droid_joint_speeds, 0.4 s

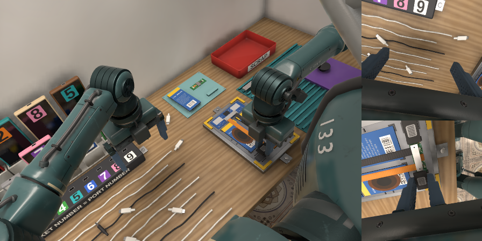R joints 62 37 -87 128 -116 93 0, 300 -98 45, 0 0 -100, -100 0 0, 21. L joints 80 37 -83 101 82 -93 63, 459 144 128, 0 0 -100, 0 -100 0, 110. Torso joints 396. Base. Camera 64 247 655, 57 -32 -76, -63 -76 -16

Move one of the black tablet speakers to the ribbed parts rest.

[0.01, 0.68, 0.08, 0.09, 0.10, -0.21, -0.55, 1.00, 0.00, 0.00, 0.00, 0.00, 0.00, 0.00, 0.00, 0.00, 0.000, 0.000, 0.000, 0.000]
